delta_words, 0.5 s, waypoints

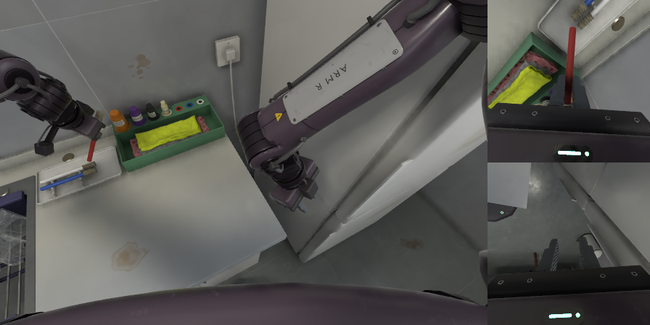R 159 530 243, 47 88 -6, 57 -26 78, 32. L -418 494 432, -17 91 39, -90 -30 30, 11. Base. Camera 658, 0 83 56, 100 0 0

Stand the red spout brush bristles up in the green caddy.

R right 0 L right 136 up 15 away 107 tipaway 27 ccw 17 tipright 14 close 4 B500500500
